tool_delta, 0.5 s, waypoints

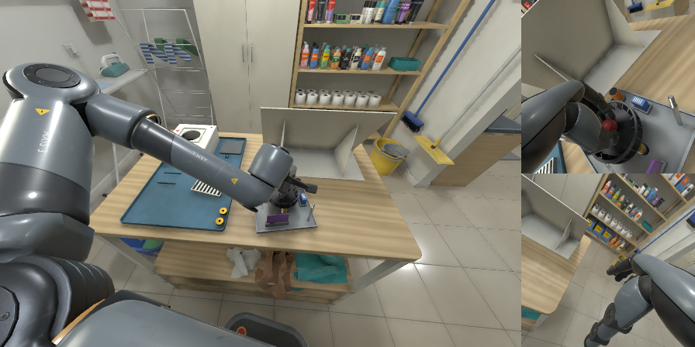R 488 140 133, 0 100 1, 25 -1 97, 96, tips 17 -13 122, 29 106 123, 6 107 125, -18 107 121. L 76 429 349, 0 100 0, -37 0 -93, 17, tips 17 -29 123, 25 -62 124, 6 -64 123, -14 -42 56. Base. Head 15 45. Camera 512, 0 71 70, 100 0 0

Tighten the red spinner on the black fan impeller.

R500501500t500500500i500500500m500500500r500500500 L501502499501500598485t502479493i499508497m500508497r500500499 B500500500
